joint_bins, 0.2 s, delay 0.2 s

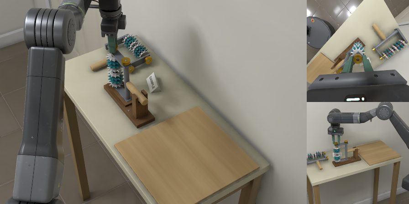R joints -31 54 40 0 85 89, 676 290 199, 0 0 -100, 85 52 0, 28. Torso joints 492. Camera -207 -527 1102, 58 43 -70, 59 -80 0

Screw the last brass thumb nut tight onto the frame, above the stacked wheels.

128 128 128 128 128 211 43 128
